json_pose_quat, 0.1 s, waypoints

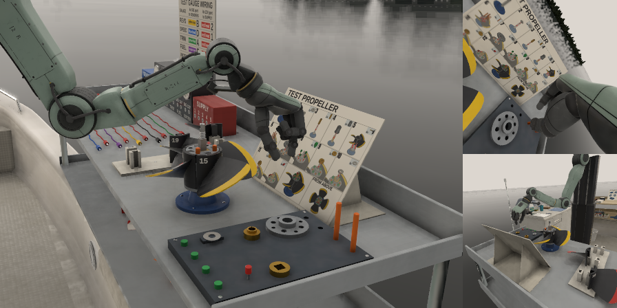R 677 -252 1089, 6 -31 -95, 100 6 4, 11, tips 20 34 148, 21 78 150, 8 52 90, -13 49 80. Base. Camera 69 -1185 1466, 43 84 -33, 89 -45 1
{"arm": {"position": [0.677, -0.252, 1.089], "rotation": [0.130, 0.681, 0.715, -0.094], "gripper": 0.011, "thumb": [0.020, 0.034, 0.148], "index": [0.021, 0.078, 0.150], "middle": [0.008, 0.052, 0.090], "ring": [-0.013, 0.049, 0.080]}, "base": [0.000, 0.000, 0.000]}

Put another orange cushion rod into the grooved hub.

{"arm": {"position": [0.728, -0.334, 1.059], "rotation": [0.198, 0.623, 0.747, -0.120], "gripper": 0.012, "thumb": [0.020, 0.035, 0.148], "ring": [-0.013, 0.049, 0.079]}, "base": [0.000, 0.000, 0.001]}
